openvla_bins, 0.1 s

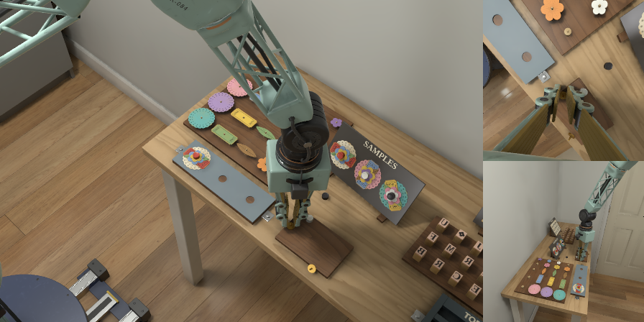R 113 126 1318, 1 58 82, 100 -5 3, 15. Base. Camera 1185, -1 -58 -81

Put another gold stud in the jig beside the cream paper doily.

127 128 128 128 129 127 0 128 128 128
